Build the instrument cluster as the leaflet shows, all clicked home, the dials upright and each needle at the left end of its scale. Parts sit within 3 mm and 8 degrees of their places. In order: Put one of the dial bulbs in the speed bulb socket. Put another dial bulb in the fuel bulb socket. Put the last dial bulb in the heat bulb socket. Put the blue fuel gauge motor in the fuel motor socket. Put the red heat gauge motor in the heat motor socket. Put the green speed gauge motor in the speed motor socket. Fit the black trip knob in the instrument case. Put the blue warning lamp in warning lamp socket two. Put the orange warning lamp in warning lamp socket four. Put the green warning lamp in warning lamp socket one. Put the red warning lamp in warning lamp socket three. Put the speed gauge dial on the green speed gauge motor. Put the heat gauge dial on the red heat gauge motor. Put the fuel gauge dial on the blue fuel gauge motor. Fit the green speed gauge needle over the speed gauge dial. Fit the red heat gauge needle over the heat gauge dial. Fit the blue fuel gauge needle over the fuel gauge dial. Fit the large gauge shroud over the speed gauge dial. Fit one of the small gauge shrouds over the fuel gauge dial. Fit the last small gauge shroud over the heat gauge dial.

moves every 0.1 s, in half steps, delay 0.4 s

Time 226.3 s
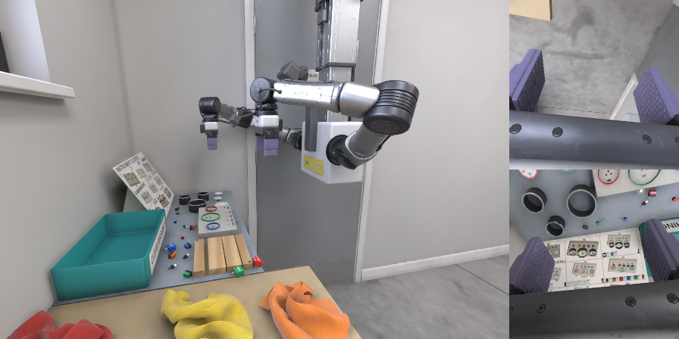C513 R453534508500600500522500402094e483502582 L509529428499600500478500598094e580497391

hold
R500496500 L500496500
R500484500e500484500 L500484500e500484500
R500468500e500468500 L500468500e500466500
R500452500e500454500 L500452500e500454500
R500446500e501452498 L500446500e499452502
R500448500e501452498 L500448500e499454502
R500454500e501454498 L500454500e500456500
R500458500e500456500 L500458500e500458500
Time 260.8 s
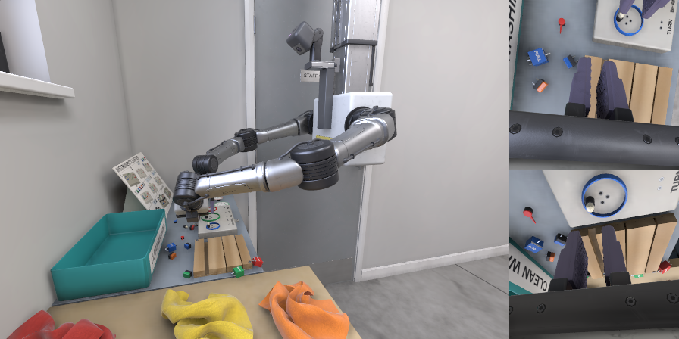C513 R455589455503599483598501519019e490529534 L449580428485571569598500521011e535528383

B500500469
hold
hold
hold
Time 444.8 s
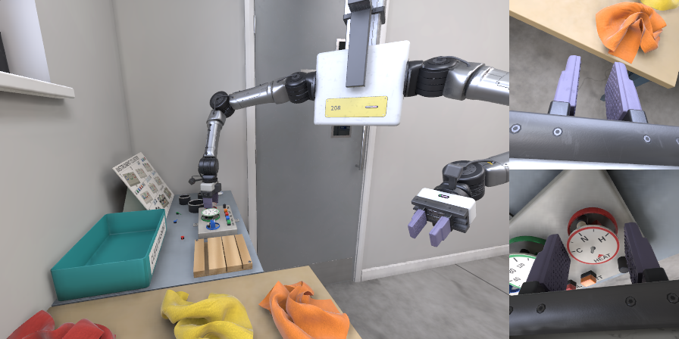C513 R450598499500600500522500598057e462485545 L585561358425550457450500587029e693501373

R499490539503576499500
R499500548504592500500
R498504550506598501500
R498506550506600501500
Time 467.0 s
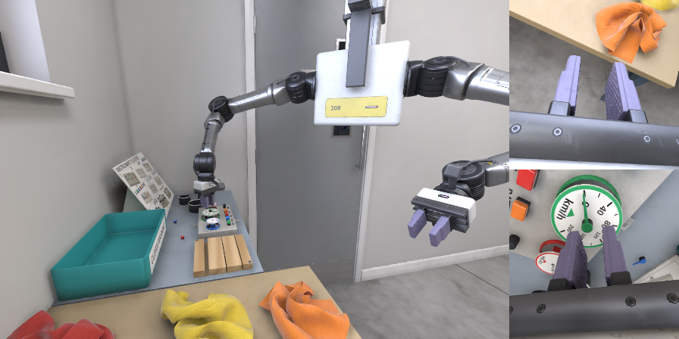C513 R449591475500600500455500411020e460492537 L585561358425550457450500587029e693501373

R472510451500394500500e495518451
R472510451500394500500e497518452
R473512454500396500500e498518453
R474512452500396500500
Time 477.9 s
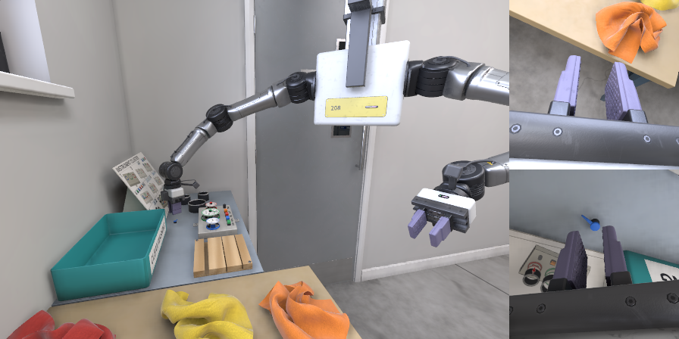C513 R414600481501600500569499428020e460502524 L585562358425550457450500587029e693501374

R496490503499434502500
R497494501499434502500e497492501
R497502501499444502500
R498508499499464502500
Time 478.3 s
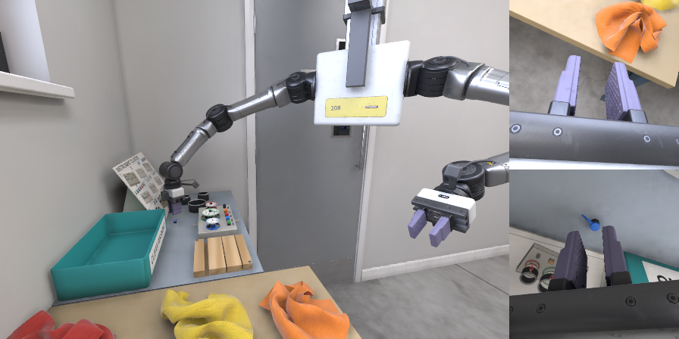C513 R414600481501600500574499433020e460502524 L585562358425550457450500587029e693501374

R501512503500484500500
hold
R500502500
hold
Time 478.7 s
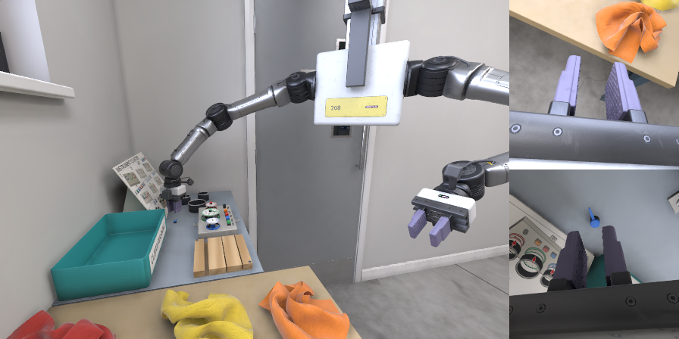C513 R414599481499600499597500475020e460501524 L585562358425550457450500587029e693501374

hold
R499514497502498501500
R499528493
R500542491
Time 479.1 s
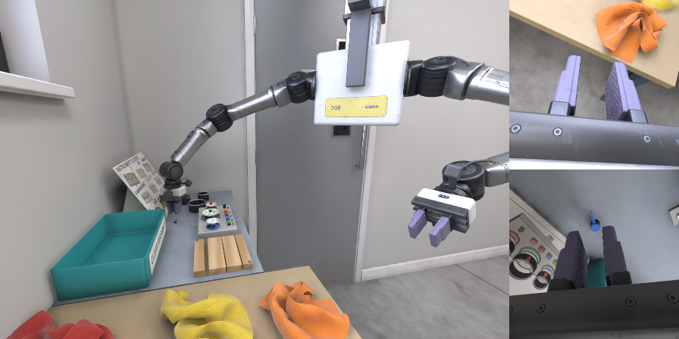C513 R414600482500600499598500478020e460501524 L585562358425550457450500587029e693501374

R499546493500498500500
R499538497
R500522500500500500480
R499508502
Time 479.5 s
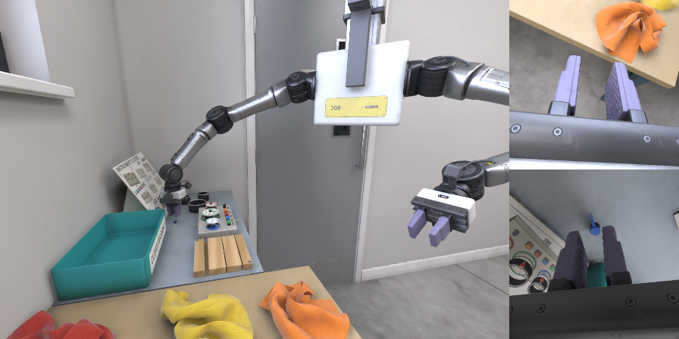C513 R414604481499600500598501479020e461504522 L585562358425550457450500587029e693501374

hold
hold
hold
R500500500
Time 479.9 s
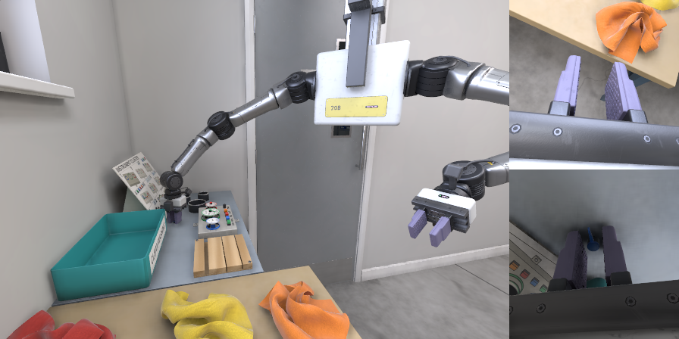C513 R413610480500600500598500479020e463510517 L585561358425550457450500587029e693501374

hold
hold
R500492500
R501482498500498500500
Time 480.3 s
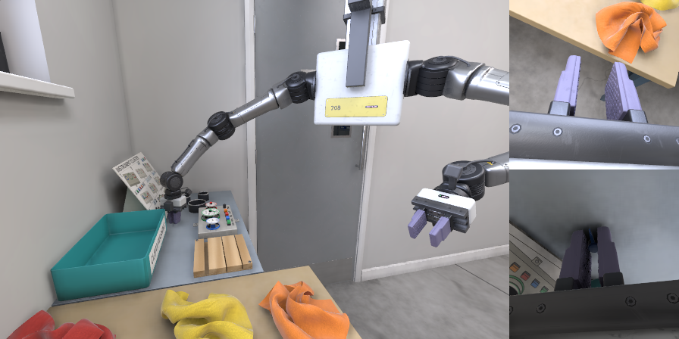C513 R413610480499600500598501479011e463510517 L585562358425550457450500587029e693501374

R504468497500490500500
R510460494500478500500
R521462488501452498500
R536470482501428498500e490468520
R545480475501412498500e494472517
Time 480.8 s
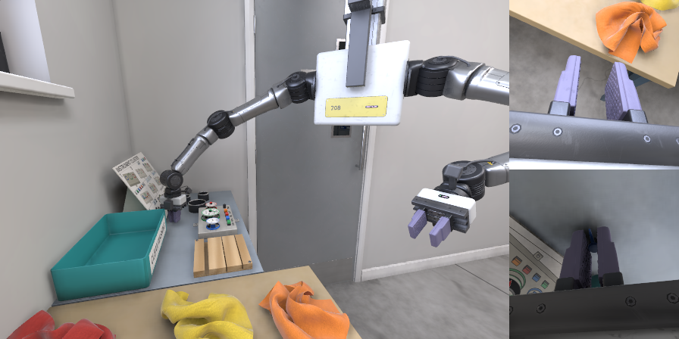C513 R414608480499600500598501480011e462509518 L585562358425550457450500587029e693501374

R548482474500404500500e495478515
R549484472500400500500e497484512
R548482474499400497500e497484510
R549484472499400497500e498488508
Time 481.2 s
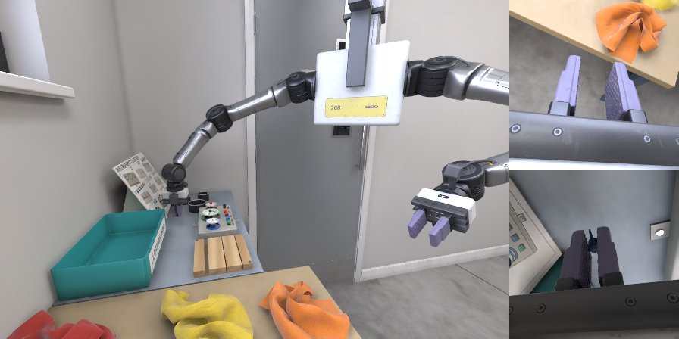C513 R420601477500600500596500527011e460501524 L585562358425550457450500587029e693501374

R548484474500400500500e497488505
R548484474500400500500
R548484474501400498500
R549484472501400498500
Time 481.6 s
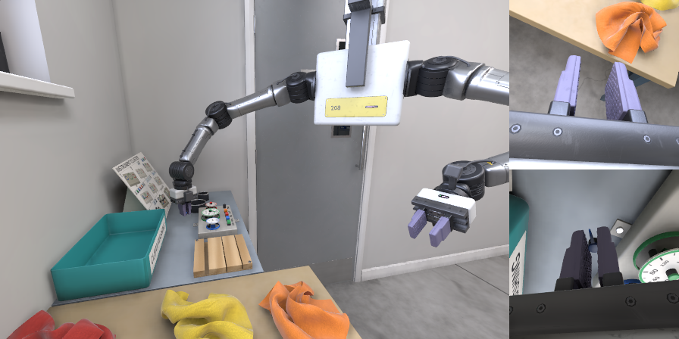C513 R429597472500600500563500578011e459498526 L585561358425550457450500587029e693501374

R549484472500400500500
R549482472498400499500
R548484474498402499500
R548484474500402500500e495490491
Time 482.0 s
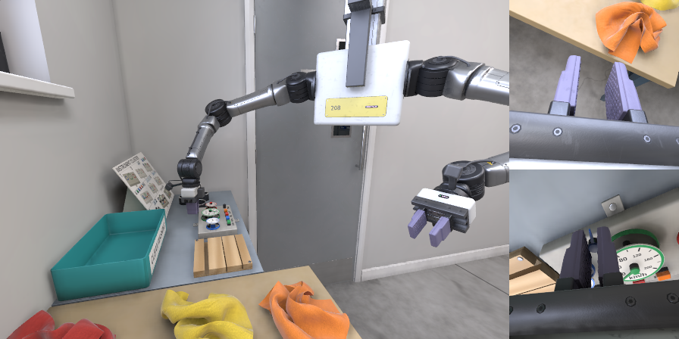C513 R439594467500600500496500600011e459496526 L585562358425550457450500587029e693501374

R548484474500402500500
R543486474501408498500
R539496479501420498500
R527508486500446500500
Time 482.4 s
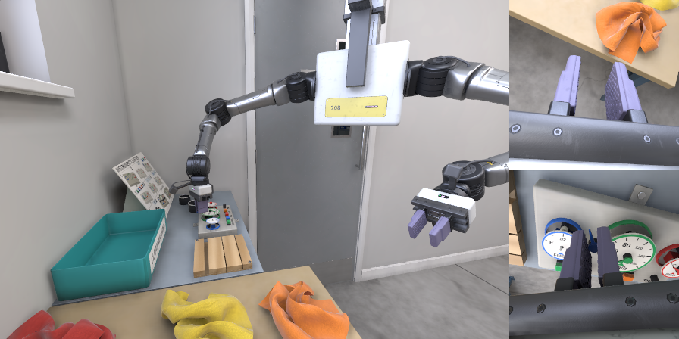C513 R449591461500600500432500574011e459495526 L585562358425550457450500587029e693501374

R515518492498470499500
R505520498500488500500
R500514500500496500500
R500508500
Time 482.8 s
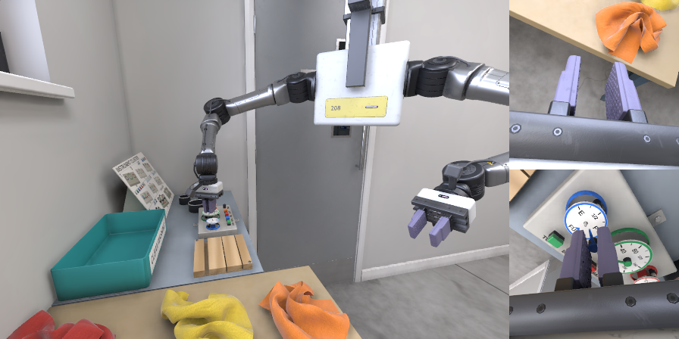C513 R458589457500600500402500521011e458495523 L585561358425550457450500587029e693501374

hold
hold
hold
hold
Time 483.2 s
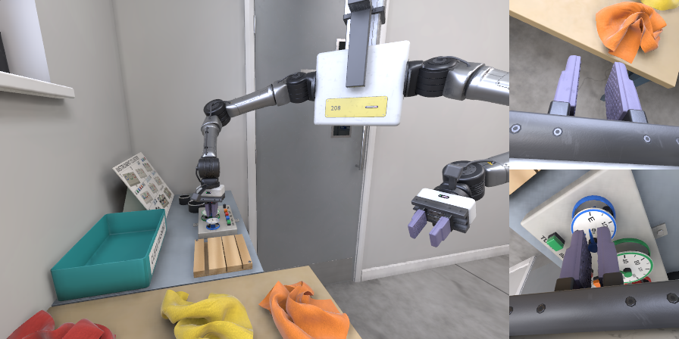C513 R459592456501600500401501513011e458497521 L585561358425550457450500587029e693501374

R500504500
R502508501500502500500
R502510501
R500512500
R500512500
R500512500
R500512500
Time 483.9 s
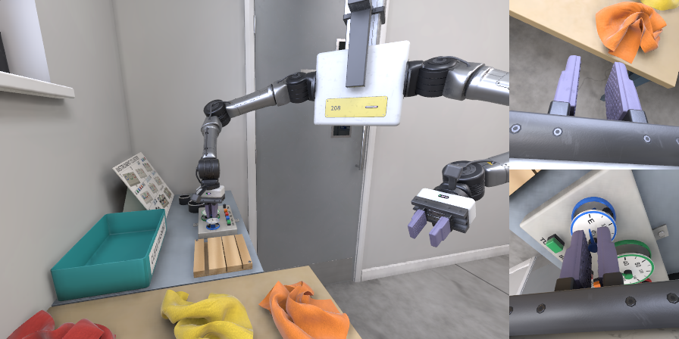C513 R459593456500600500401500514011e458497521 L585562358425550457450500587029e693501374

R502512501
R505512504
R506512505
R508516506
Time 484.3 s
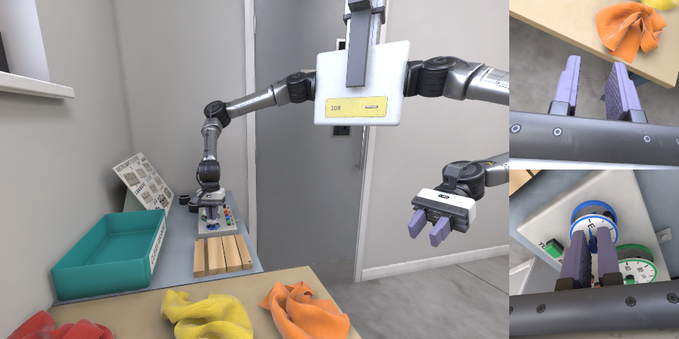C513 R459595456501600500401501514011e458498520 L585562358425550457450500587029e693501374

R510522507
R511524510
R513528511
R514532511
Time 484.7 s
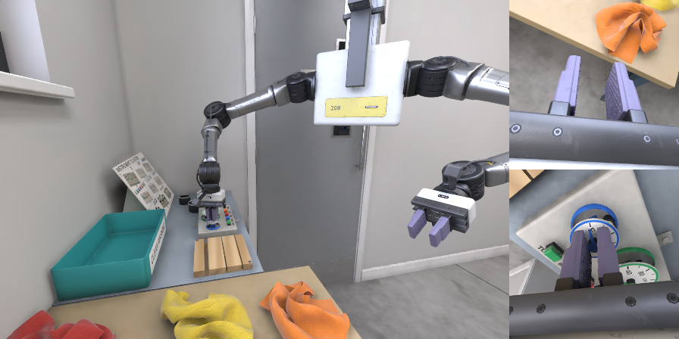C513 R459597456500600499401500514011e459499520 L585561358425550457450500587029e693501374

R518538513
R505504503
hold
R504500502501500498500
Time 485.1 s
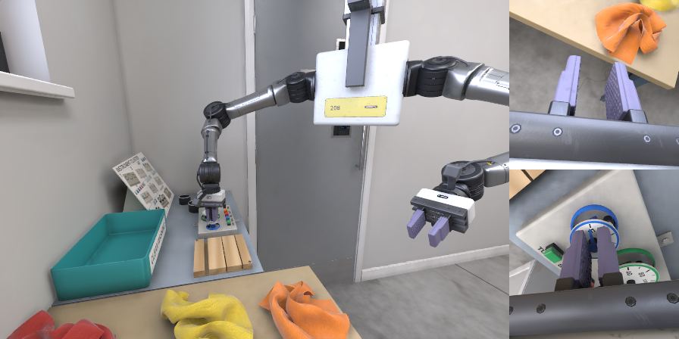C513 R459597456500600499401500514011e459499520 L585561358425550457450500587029e693501374

hold
hold
hold
R503500504
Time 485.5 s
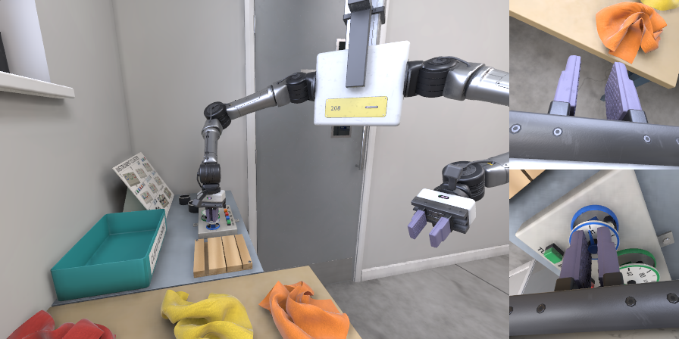C513 R459597456500600500401500514011e459500520 L586562358425550457450500587029e693501374

R503498504
hold
hold
R502500501500500500500
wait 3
R500500500500500500500
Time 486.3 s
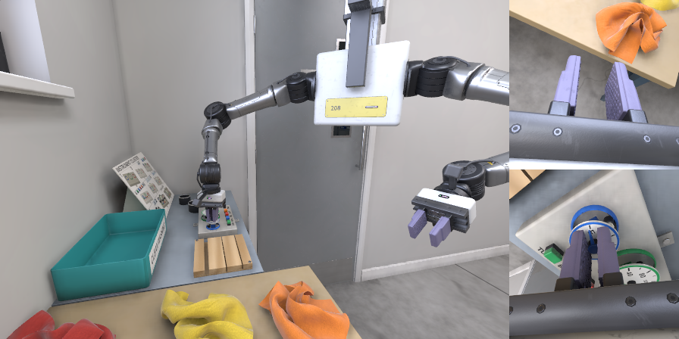C513 R459597456500600499401500514011e459499520 L585561358425550457450500587029e693501373

hold
hold
hold
R500500500500500500510
R500500500500500500509
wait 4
R500498500
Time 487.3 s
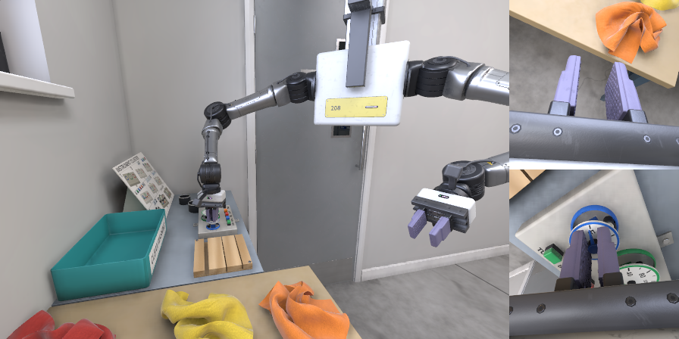C513 R459597456499600499401499514011e459499520 L585562358425550457450500587029e693501374

R501490503501500498500
R499480506502502496500
R492468516503510499500
R484466532503526499540
R470478563500552500540
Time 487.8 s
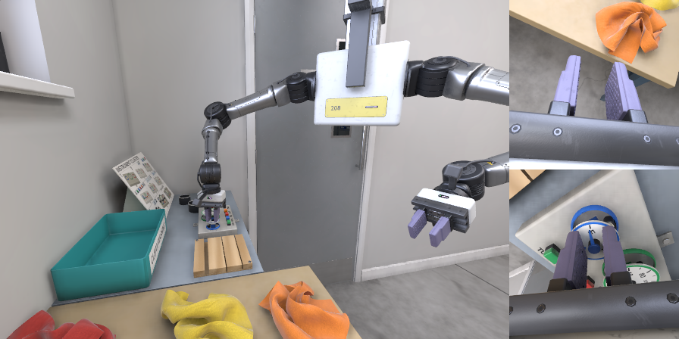C513 R459597456499600499401499514020e459499520 L585562358425550457450500587029e693501374

R456494592500576500540
R445504614501592498540
R443508619501598498540
R441510623502600501540
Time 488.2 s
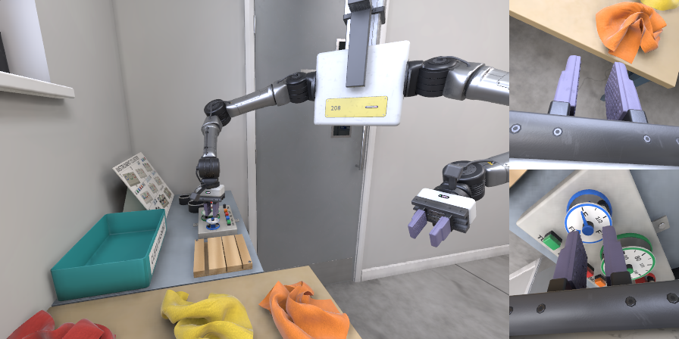C513 R458592459500600500402500522020e458496524 L585561358425550457450500587029e693501374

R441510623502598501540
R441510623502600501540
R442510616502596501534
R451514603502584501500
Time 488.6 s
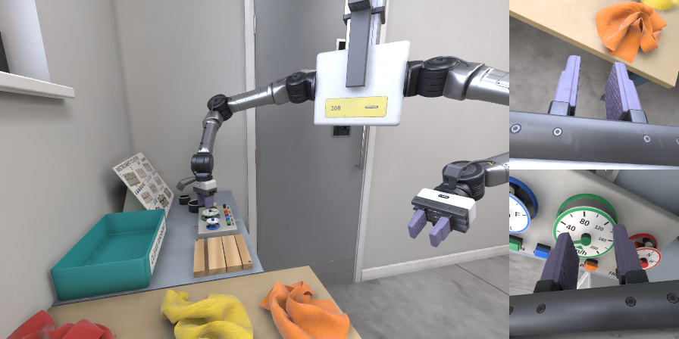C513 R447591480501600500432501574042e460489538 L585562358425550457450500587029e693501374

R460518583502568501500
R476518550502540501500
R490514522500518500500
R497508505
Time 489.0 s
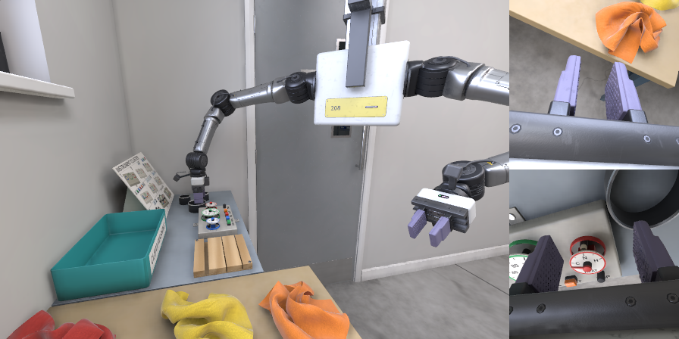C513 R435594505501600501496499600078e462483547 L585562358425550457450500587029e693501374

hold
hold
hold
R500506496
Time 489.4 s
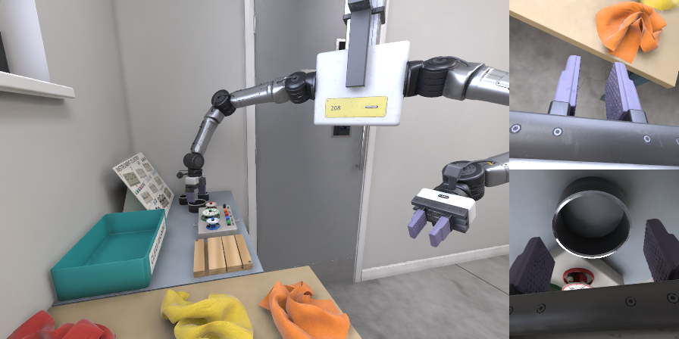C513 R429597517501600501529499596094e463484548 L585562358425550457450500587029e693501374

R501514494499500502500
R501528494
R502538496499500502500
R501536498
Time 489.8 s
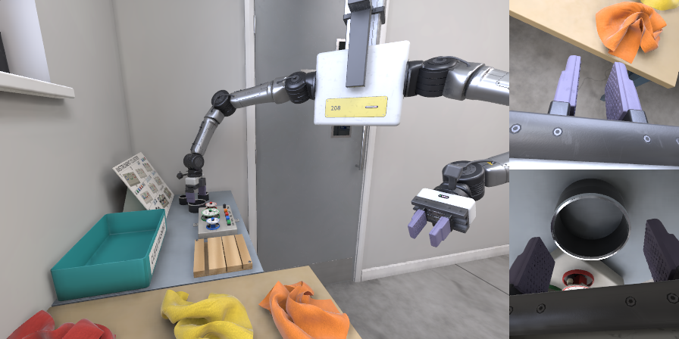C513 R429597517501600501529499596094e463484548 L585562358425550457450500587029e693501374

R500524500499500502460
R499512502502500501460
R500504500500500500460
R498500499500500500460
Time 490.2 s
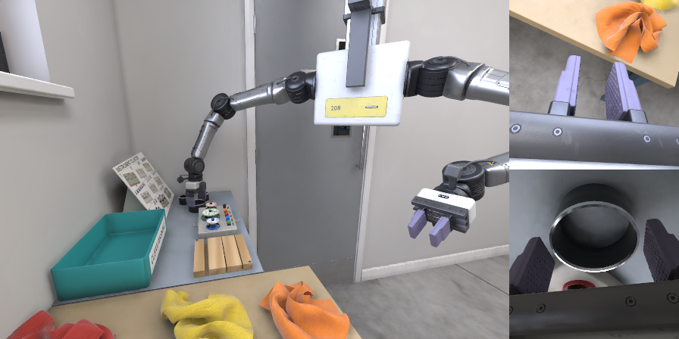C513 R429603516500600500529500596094e463488546 L585562358425550457450500587029e693501374

R500500500500500500460
R500500500500500500490
R500500500500500500490
R500500500500500500490
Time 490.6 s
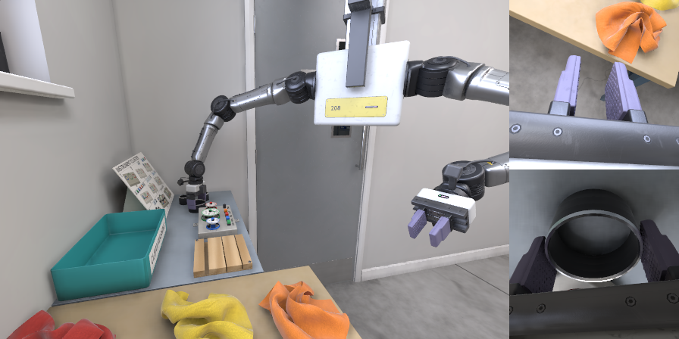C513 R429606516500600500529500596084e463490544 L585561358425550457450500587029e693501374

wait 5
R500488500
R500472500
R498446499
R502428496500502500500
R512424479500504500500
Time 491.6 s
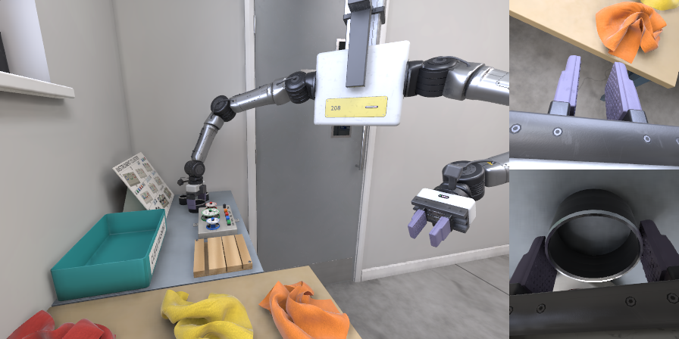C513 R429605516500600500529500596084e463490544 L586562358425550457450500587029e693501374

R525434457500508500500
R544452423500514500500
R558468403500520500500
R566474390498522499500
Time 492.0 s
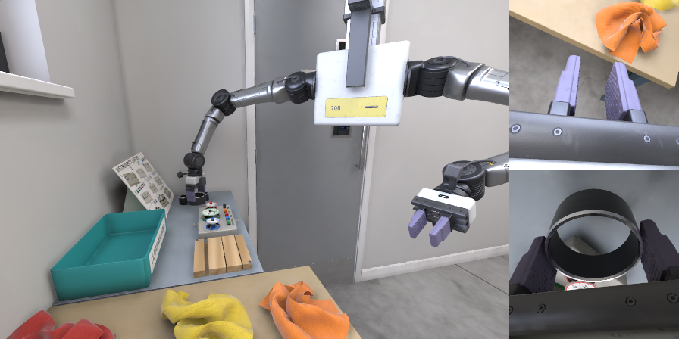C513 R429594515499600500530500595084e463483549 L585562358425550457450500587029e693501374

R565476389498522499500
R560486398501520498500e485526462
R551498412501518498500e484528455
R536524440500512500500
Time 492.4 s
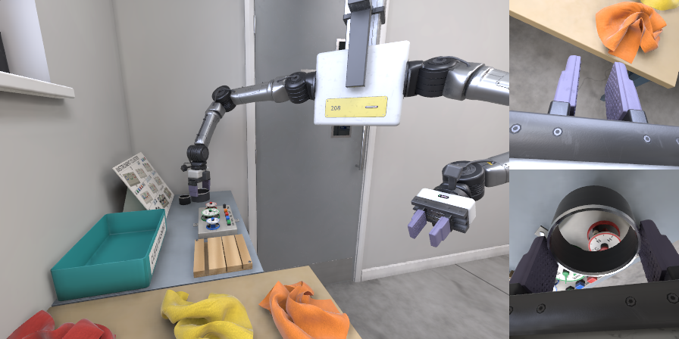C513 R441584497499600500542500591084e463479549 L585562358425550457450500587029e693501374

R520546467500506500500
R508548488
R502534496
R499516502
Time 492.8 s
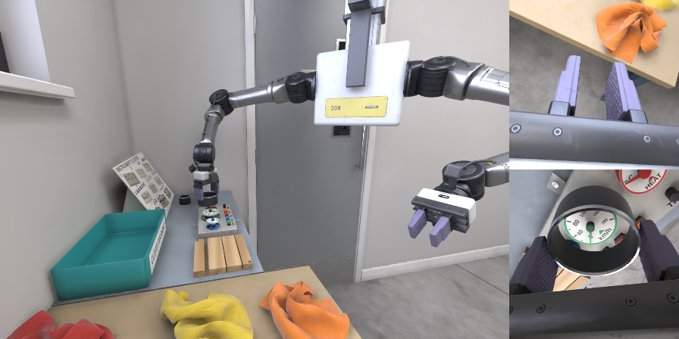C513 R451583479500600501553500585083e460485541 L585561358425550457450500587029e693501374

R499506502
hold
hold
hold
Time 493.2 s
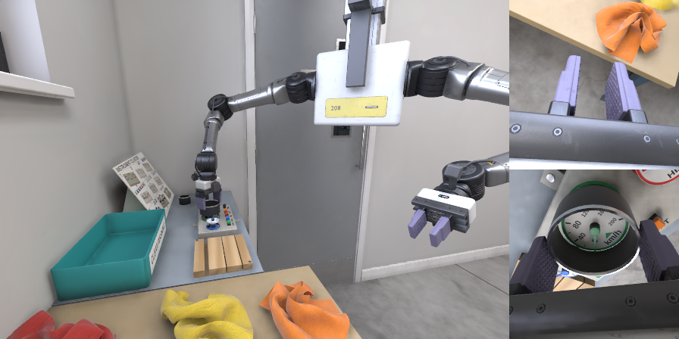C513 R452591477500600500554500584083e460489537 L585561358425550457450500587029e693501374

R502502501
R503506499
R503510499
R501512498
R500512500
R500512500
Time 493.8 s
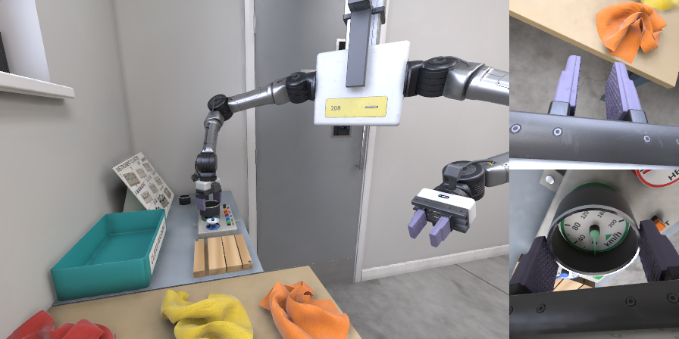C513 R453591477500600500554500584083e460490537 L585562358425550457450500587029e693501374

R500510500
R500510500
R500512500
R502512501
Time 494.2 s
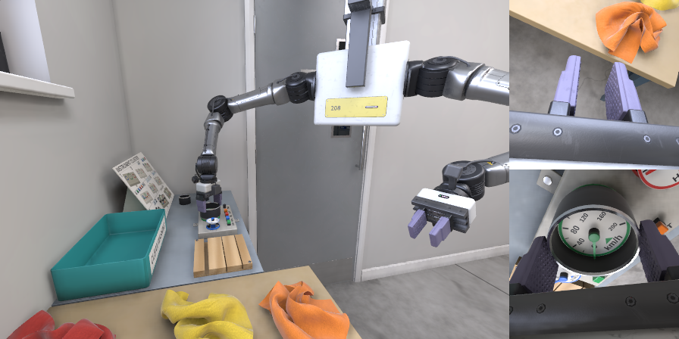C513 R453594477500600500554500584083e460492536 L585562358425550457450500587029e693501374

R504512502
R505510503
R507514503
R510520503
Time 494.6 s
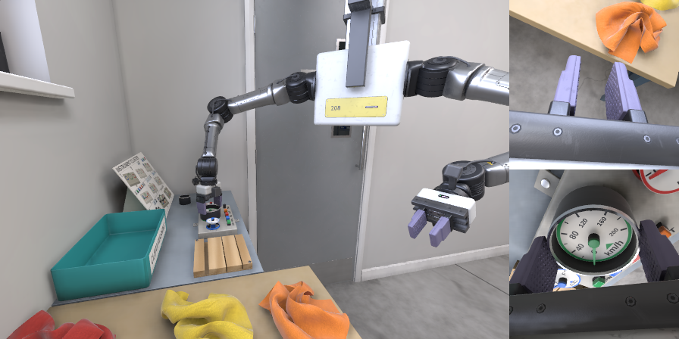C513 R453596477500600500554500584083e460493535 L585562358425550457450500587029e693501374

R512524503
R513528504
R517530506
R506502501
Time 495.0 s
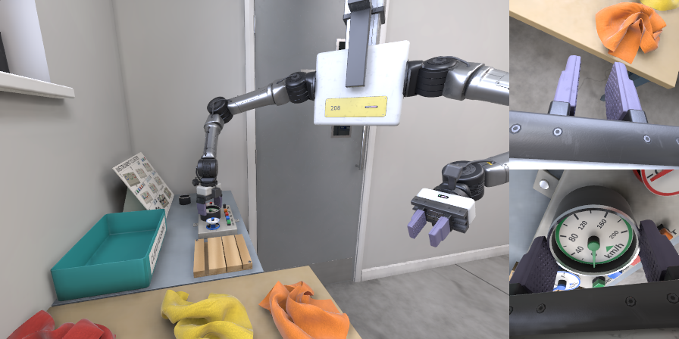C513 R453597477500600500554500584083e460493535 L585562358425550457450500587029e693501374

R504502500
hold
hold
hold
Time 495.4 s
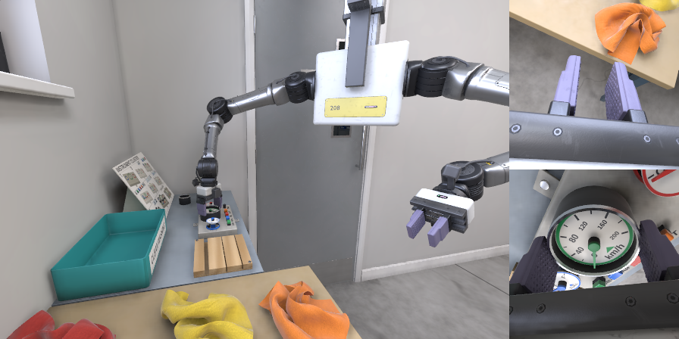C513 R453597477499600500554501584084e460493535 L585562358425550457450500587029e693501374

hold
R504502502
hold
hold
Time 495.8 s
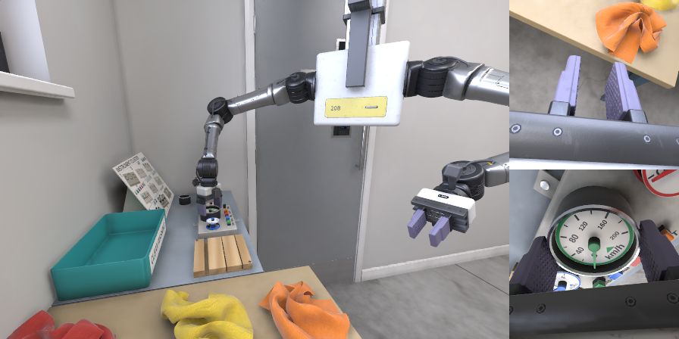C513 R453597477499600500554500584083e460493535 L585561358425550457450500587029e693501373

R504500502501500498510
hold
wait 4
R500496500
R500488500
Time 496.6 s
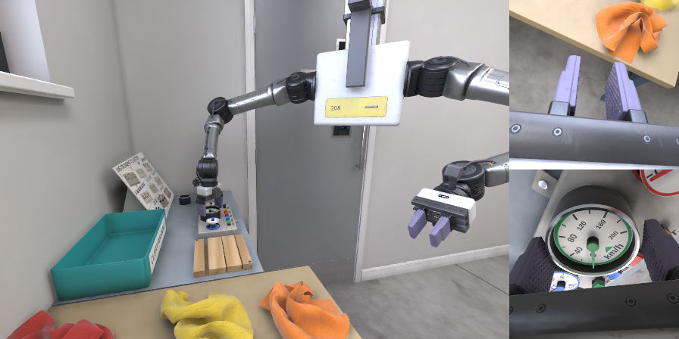C513 R453597477500600500554500584094e460493535 L585562358425550457450500587029e693501373

R496478505
R489468514
R473470538500500500475
R454482564
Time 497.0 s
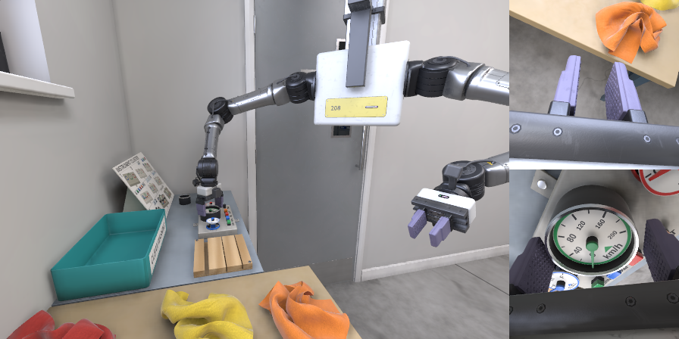C513 R453597477500600500554500584093e460493535 L585561358425550457450500587029e693501374

R438498588
R429506601
R425508606
R422508607
